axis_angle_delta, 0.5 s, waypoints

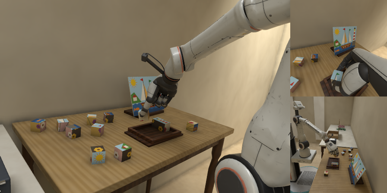R 543 -162 110, 29 24 -93, 63 -78 -1, 18, tips 22 40 176, 22 95 177, 9 64 89, -14 60 80, -31 59 73. Base. Camera -23 416 349, 69 -70 -21, -69 -71 11

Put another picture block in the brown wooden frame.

position: 0.5 -4.7 -0.7; rotation: 0.20 -0.16 0.97 32.2; gripper: 0.3; thumb: 0.2 2.0 -0.5; index: 0.3 -1.9 -0.6; middle: 0.0 0.0 0.0; ring: -0.1 0.0 0.0; little: 0.1 0.0 0.0
base: 0.0 0.0 0.0
